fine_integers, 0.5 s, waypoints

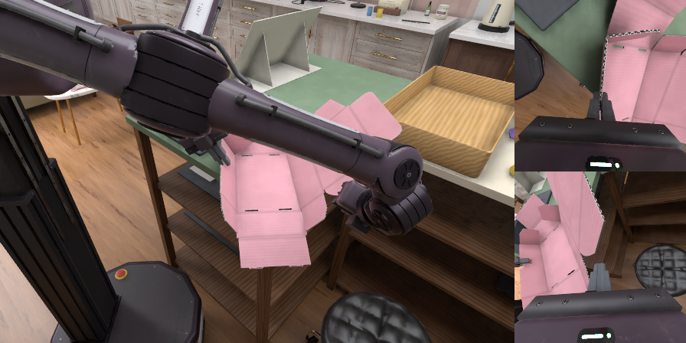R 643 -155 74, -2 70 -71, 83 -39 -40, 0. L 378 57 52, 48 1 -88, 88 1 48, 3. Base. Camera 417 -625 544, 6 79 -61, 100 -6 1
64337,-15505,7362,-21235,-11442,-4377,0,37845,5656,5193,19320,19524,5006,265,0,0,0

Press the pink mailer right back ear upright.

64339,-15529,7350,-21240,-11444,-4372,0,39279,8787,5169,19291,19524,4961,6,18,-6,-4
